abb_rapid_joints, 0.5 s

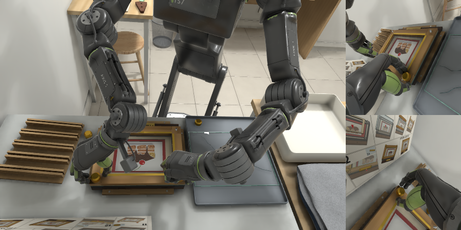R joints 70 -2 -85 48 35 -89 103, 617 -50 856, -1 0 -100, 64 -77 -1, 32, tips 16 23 124, 23 70 125, 6 71 125, -10 40 62, -21 39 57. L joints 49 26 -40 66 81 -87 -76, 521 158 856, 0 0 -100, 14 99 0, 32, tips 15 -23 124, 23 -70 125, 6 -70 125, -10 -40 66, -21 -39 60. Torso joints 458. Base. Camera 828 210 1452, -64 -20 -75, -39 92 9
T_ROB_R: MoveAbsJ [69.6,-1.5,-84.6,48.0,35.0,-88.5,103.5], vmax, fine, tool0;
T_ROB_R: g_MoveTo 32.5;
T_ROB_R: Set_thumb [15.5,23.0,123.7];
T_ROB_R: Set_index [23.5,70.4,125.0];
T_ROB_R: Set_middle [6.2,70.5,125.3];
T_ROB_R: Set_ring [-9.6,40.0,61.6];
T_ROB_R: Set_little [-21.4,38.7,56.5];
T_ROB_L: MoveAbsJ [48.6,26.3,-40.2,66.2,81.1,-87.3,-76.0], vmax, fine, tool0;
T_ROB_L: g_MoveTo 32.0;
T_ROB_L: Set_thumb [15.4,-23.3,124.2];
T_ROB_L: Set_index [23.2,-70.4,125.0];
T_ROB_L: Set_middle [6.4,-70.4,125.1];
T_ROB_L: Set_ring [-9.7,-40.3,66.3];
T_ROB_L: Set_little [-21.1,-39.1,59.6];
Set_torso [457.5];
Set_base [0.0,0.0,0.0];

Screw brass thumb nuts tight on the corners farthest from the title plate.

T_ROB_R: MoveAbsJ [70.2,15.0,-89.2,68.3,38.2,-62.6,71.5], vmax, fine, tool0;
T_ROB_R: g_MoveTo 15.2;
T_ROB_R: Set_thumb [15.4,32.7,124.0];
T_ROB_R: Set_index [23.6,61.0,125.2];
T_ROB_R: Set_middle [6.2,61.8,125.4];
T_ROB_R: Set_ring [-9.6,40.0,65.7];
T_ROB_R: Set_little [-20.7,39.6,59.3];
T_ROB_L: MoveAbsJ [32.8,31.1,-31.2,90.9,57.5,-70.1,-25.2], vmax, fine, tool0;
T_ROB_L: g_MoveTo 17.3;
T_ROB_L: Set_thumb [15.4,-32.7,124.3];
T_ROB_L: Set_index [24.1,-66.1,125.4];
T_ROB_L: Set_middle [6.4,-61.6,125.1];
T_ROB_L: Set_ring [-9.7,-40.5,66.6];
T_ROB_L: Set_little [-20.6,-39.1,59.5];
Set_base [-0.1,0.1,0.0];
